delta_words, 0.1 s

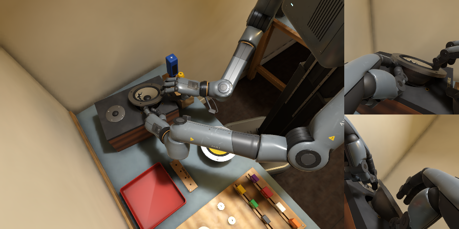R -79 735 493, -76 64 14, -63 -77 6, 36, tips 16 20 123, 26 73 125, 6 73 125, -15 74 121. L -118 765 418, 4 72 69, 93 23 -29, 0, tips 35 -77 94, 30 -110 121, 6 -40 64, -13 -38 59. Base. Camera 928, -7 87 48, 100 9 0

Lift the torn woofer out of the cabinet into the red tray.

R left 5 down 2 near 6 cw 5 tipleft 5 close 1t500500500i500501500m500499499r500500500 L right 1 up 1 away 2 tipaway 0t500500500i500498499m500500500r500500500 B500500500
